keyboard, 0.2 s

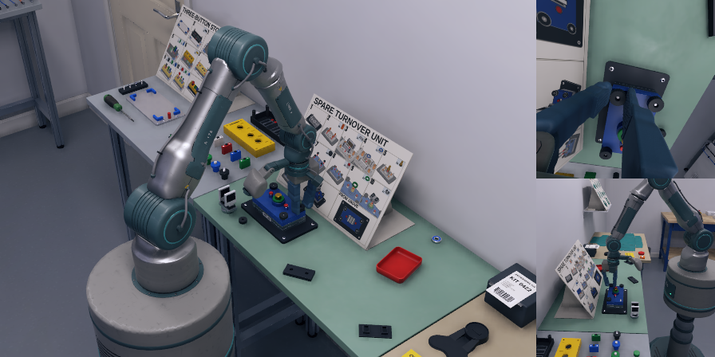R 53 1292 1656, -1 100 0, -86 0 -52, 23. Base. Camera 2218, -1 58 81, 100 2 0

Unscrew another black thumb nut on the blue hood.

> d4 s3 q25 x23
